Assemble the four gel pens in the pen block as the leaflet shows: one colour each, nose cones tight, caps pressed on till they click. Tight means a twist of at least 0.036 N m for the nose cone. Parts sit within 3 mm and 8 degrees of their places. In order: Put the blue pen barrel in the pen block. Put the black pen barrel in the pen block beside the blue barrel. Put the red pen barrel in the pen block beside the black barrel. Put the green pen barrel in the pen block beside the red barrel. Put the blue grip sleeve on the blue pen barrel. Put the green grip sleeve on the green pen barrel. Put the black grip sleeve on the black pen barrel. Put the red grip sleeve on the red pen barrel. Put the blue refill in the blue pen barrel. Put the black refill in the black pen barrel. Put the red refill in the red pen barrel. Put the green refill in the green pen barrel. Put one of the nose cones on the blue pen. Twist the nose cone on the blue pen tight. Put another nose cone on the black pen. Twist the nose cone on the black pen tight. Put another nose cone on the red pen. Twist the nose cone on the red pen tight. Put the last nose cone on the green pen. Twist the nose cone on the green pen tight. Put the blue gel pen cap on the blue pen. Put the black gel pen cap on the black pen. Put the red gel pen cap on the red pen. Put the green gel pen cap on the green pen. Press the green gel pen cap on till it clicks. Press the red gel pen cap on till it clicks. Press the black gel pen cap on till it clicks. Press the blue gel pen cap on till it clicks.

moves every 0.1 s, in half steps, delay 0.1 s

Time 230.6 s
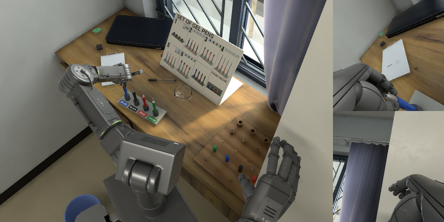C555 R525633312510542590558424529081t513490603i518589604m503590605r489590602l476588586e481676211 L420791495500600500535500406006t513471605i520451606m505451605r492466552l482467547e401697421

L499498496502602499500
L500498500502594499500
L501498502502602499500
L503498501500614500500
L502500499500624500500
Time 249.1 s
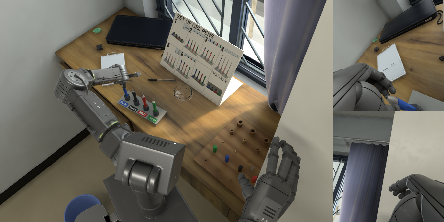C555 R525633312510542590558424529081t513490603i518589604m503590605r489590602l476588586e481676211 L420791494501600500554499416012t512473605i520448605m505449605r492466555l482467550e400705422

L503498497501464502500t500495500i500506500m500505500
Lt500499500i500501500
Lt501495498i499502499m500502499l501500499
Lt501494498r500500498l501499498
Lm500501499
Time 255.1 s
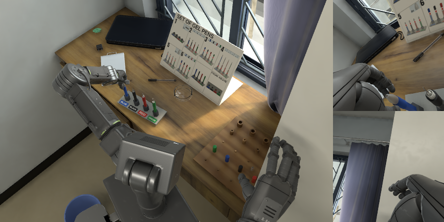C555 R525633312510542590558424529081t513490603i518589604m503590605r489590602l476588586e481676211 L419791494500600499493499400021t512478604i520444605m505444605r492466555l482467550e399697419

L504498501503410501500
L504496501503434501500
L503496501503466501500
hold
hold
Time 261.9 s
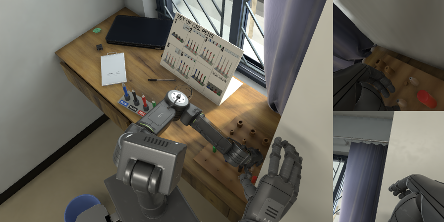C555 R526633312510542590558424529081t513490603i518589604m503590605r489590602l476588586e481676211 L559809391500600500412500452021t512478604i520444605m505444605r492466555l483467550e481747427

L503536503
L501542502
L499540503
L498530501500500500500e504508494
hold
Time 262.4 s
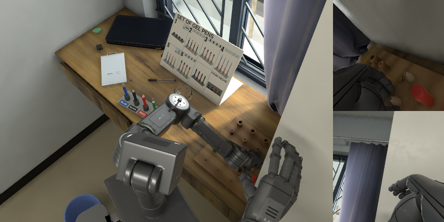C555 R526633312510542590558424529081t513490603i518589604m503590605r489590602l476588586e481676211 L560817392500600500412500452021t512478604i520444605m505444605r492466555l483467550e482751426

hold
hold
L497500499t501498500i500501500m500502500
Lt501495500i500504500m500504500
Lm500504500
Lt500496500i500504500m500504500
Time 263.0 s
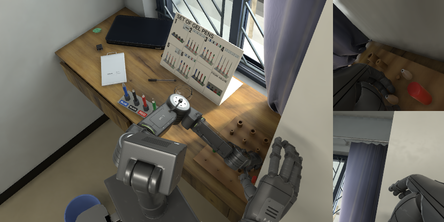C555 R526633312510542590558424529081t513490603i518589604m503590605r489590602l476588586e481676211 L560818392500600500412500452016t513475604i520446605m505447605r492466555l483467550e482751425

Lt500496500i500504500m500504500
Li500504500m500504500
Lt500496500i500504500m500504500
Lt500499500i499500500m501500500
Li500499500m500499500
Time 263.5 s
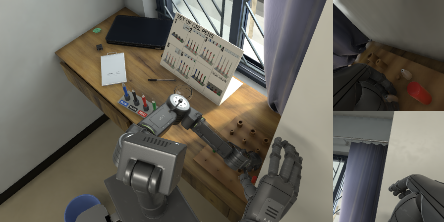C555 R526633312510542590558424529081t513490603i518589604m503590605r489590602l476588586e481676211 L560818391500600500412500452007t513471605i520451605m505451605r492466555l483467550e482751425

Lr500500499l500500499
hold
Lt500498499i500502499m500502499
hold
Li500501500
hold
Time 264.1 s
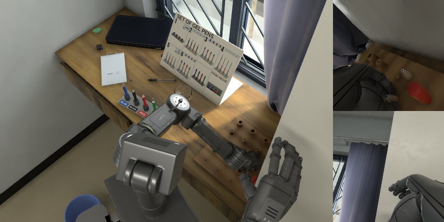C555 R526633312510542590558424529081t513490603i518589604m503590605r489590602l476588586e481676211 L560818392500600500412500452008t513471604i520450605m505451605r492466554l482467549e482751425

L498490501m500501500
L498474501
L489454506500498500500
L474438516500496500500
L451432535500490500500
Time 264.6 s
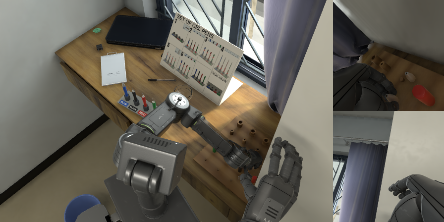C555 R526633312510542590558424529081t513490603i518589604m503590605r489590602l476588586e481676211 L558812392500600500413500451008t513471604i520450605m505451605r492466554l482467549e481748428

L426438555500482500500
L406448568500472500500e415460546
L394458577500464500500
L389466581500460500500
L387470582501458502500
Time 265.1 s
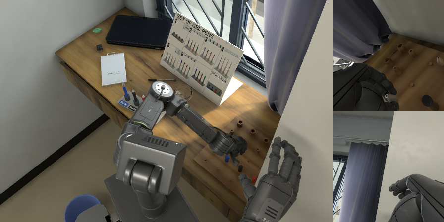C555 R526633312510542590558424529081t513490603i518589604m503590605r489590602l476588586e481676211 L540801406501600500423500436008t513471604i520450605m505451605r492466554l482467549e463741436

L387470582501458502500e396456523
L387470582501458502500e398444518
L386470580501456502500e400436513
L386470580501456502500e397440504
L386470580501456502500e389450494
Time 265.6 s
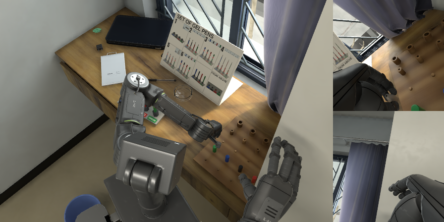C555 R526633312510542590558424529081t513490603i518589604m503590605r489590602l476588586e481676211 L520796421500600500444500417008t513471604i520450605m505451605r492466554l482467549e446732440

L386470580500456500500e388454484
L386472580500458500500
L389470581500458500500
L388472579501458502500
L389470581501456502500
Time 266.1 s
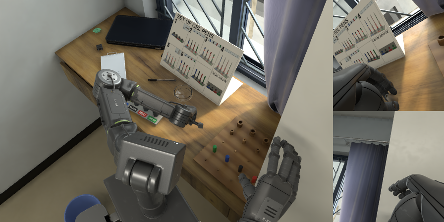C555 R525633312510542590558424529081t513490603i518589604m503590605r489590602l476588586e481676211 L494789440501600500474500403008t513471604i520450605m505451605r492466554l482467549e417721435

L389470581501456502500
L391470580501458502500
L390470578501458502500
L390470578500458500500
L390470578500458500500e449464455
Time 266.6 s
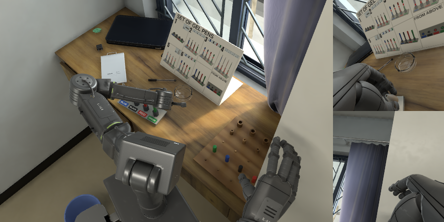C555 R525633312510542590558424529081t513490603i518589604m503590605r489590602l476588586e481676211 L471783457500600499505499400008t513471604i520450605m505451605r492466554l482467549e400714424

L391470580503458501500e460454461
L391468580503458501500e471450466
L391468580503458501500
L393472580501460502500
L394478577501464502500
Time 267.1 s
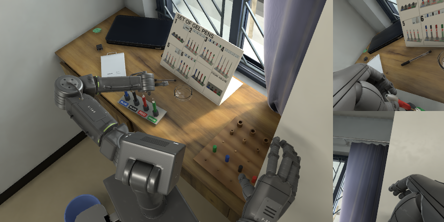C555 R525633312510542590558424529081t513490603i518589604m503590605r489590602l476588586e481676211 L450777472500600500532500405008t513471604i520450605m505451605r492466554l482467549e394707418

L404492569501472502500
L421514557
L446530539503490501500
L471538521
L489532506
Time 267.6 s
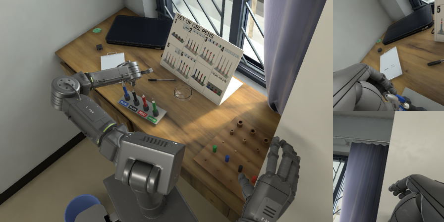C555 R525633312510542590558424529081t513490603i518589604m503590605r489590602l476588586e481676211 L432779485500600500547500412008t513471604i520450605m505451605r492466554l482467549e393705415

L498518501500500500500
L501506497
hold
hold
hold
hold
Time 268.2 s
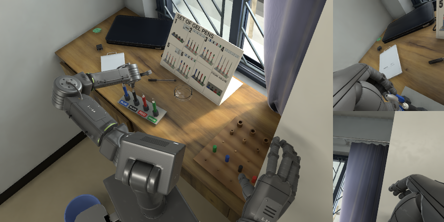C555 R525633312510542590558424529081t513490603i518589604m503590605r489590602l476588586e481676211 L432782486500600500547500412008t513471604i520450605m505451605r492466554l482467549e393706417

L506498498
hold
L505498496
L503498497
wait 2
L499512498
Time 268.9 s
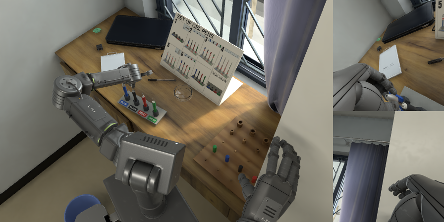C555 R525633312510542590558424529081t513490603i518589604m503590605r489590602l476588586e481676211 L432782485500600500547500412008t513471604i520450605m505451605r492466554l482467549e394706417

L499526496
L499536496
L501536496
L501530497
L501524497
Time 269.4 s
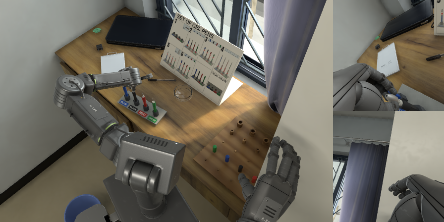C555 R525633312510542590558424529081t513490603i518589604m503590605r489590602l476588586e481676211 L432788485500600500547500412008t513471604i520450605m505451605r492466554l482467549e395707418

L501514497
hold
L501502497
hold
hold
hold
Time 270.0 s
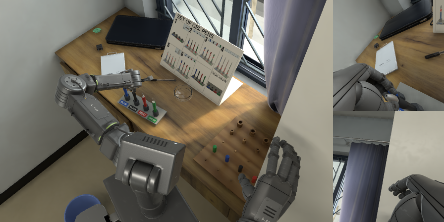C555 R525633312510542590558424529081t513490603i518589604m503590605r489590602l476588586e481676211 L432790485500600500547500412008t513471604i520450605m505451605r492466554l482467549e396708419

hold
L500500500
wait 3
L502500499500526500500t500498500i499502500m500502499
L502500499500554500500t500497500r500500499l500500499
L499500498500590500500i499502499m500502499r500500498e473476467
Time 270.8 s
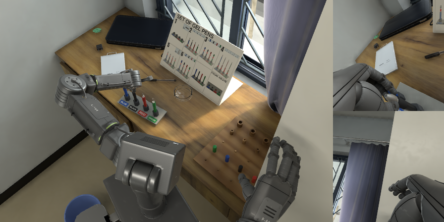C555 R525633312510542590558424529081t513490603i518589604m503590605r489590602l476588586e481676211 L432791485500600500545500410008t513471604i520450606m505451605r492466554l482467549e396708419

L499500496500610500500t501496499i500502499l500500498
L497498497502598499500
L499498498502572499500
L501498502502550499500
L503498501500538500500
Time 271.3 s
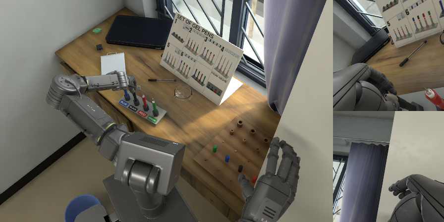C555 R525633312510542590558424529081t513490603i518589604m503590605r489590602l476588586e481676211 L431791485500600500482500402007t514471605i520450605m505452605r492466552l482467547e392701414

L500498500500536500500e527468516
L501498497500534500500e524474514
L498498501502534499500
L498498501502534499500
L499498503500544500500t499497499m500501500r500499499l500499500e448576468
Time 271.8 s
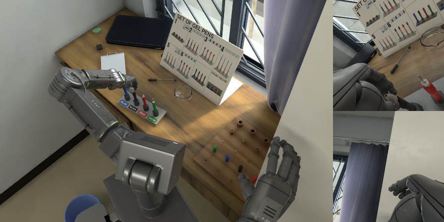C555 R525633312510542590558424529081t513490603i518589604m503590605r489590602l476588586e481676211 L431791485499600500455500411007t514471605i520450605m505452605r492466552l482467547e396697416

L502498499500560500500e445596465
L503500497499572498500
L505500496499582498500
L506500498500600500500
L506498500500620500500
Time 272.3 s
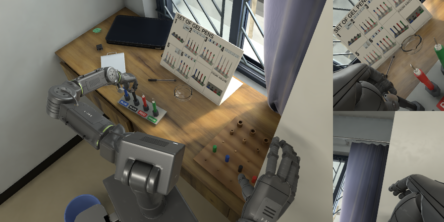C555 R525633312510542590558424529081t513490603i518589604m503590605r489590602l476588586e481676211 L431791485500600500421499439007t513471604i520450605m505451605r492465551l482466547e388717412

L504498501500636500500
L505498502499628498500i500501500
L505496502502578499500t500499500m500501500
L504496501502516499500t500501500i500499500m500499500
L501498496501448502500t500502500i500499500m500498500
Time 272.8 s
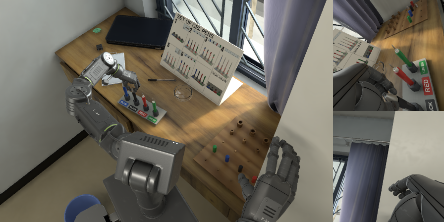C555 R525633313510542590558424529081t513490603i518589604m503590605r489590602l476588586e481676211 L432791486501600500401500513008t513471605i520450606m505451605r492465551l482466547e399724422

L498498494501402502500t500502500i500498500m500497500
L498496494500374500500t500503500i500497500m500497500
L499494496502370499500t500504500i500496500m500495500r500500501l500500501
L503494497503392497500r500500502
L506496498503420497500l500500501e502414495
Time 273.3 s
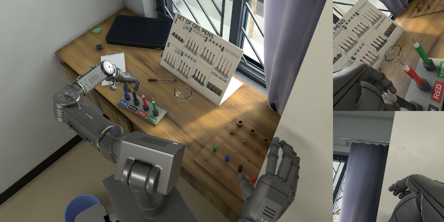C555 R525633312510542590558424529081t513490603i518589604m503590605r489590602l476588586e481676211 L431791485499600499417498445016t513475605i520446606m505446605r492465552l482466547e388715411

L506496500502438499500t500501500r500500502l500500501e519418510
L504498499502446499500l500500501
L504498499502448499500e550414531
L506500494499452498500r500501501l501501501e535444521
L508500493499456498500r500501501e505490502
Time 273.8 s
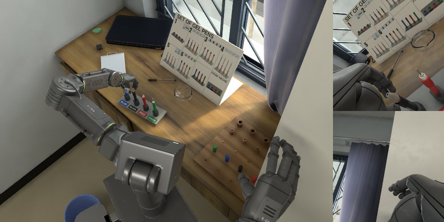C555 R525633312510542590558424529081t513490603i518589604m503590605r489590602l476588586e481676211 L431791486499600501450500414019t513476604i520445606m505445605r492465554l482466549e394698415

L506500498499458498500
L501498502502456499500
L499498503502456499500
L500496500502456499500
L502498499502444499500
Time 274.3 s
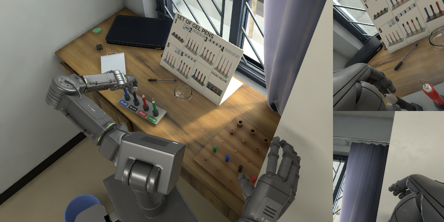C555 R525633312510542590558424529081t513490603i518589604m503590605r489590602l476588586e481676211 L432791485500600500478500402019t513476604i520445606m505445605r492466555l482467550e391704413

L502498499501416502500
L504498501501388502500t500495500i499506500m500505500
L504496501501372502500
L504498499501384502500t500495500i500506500m500505500
L504498499501424502500t500495500i500506500m500505500
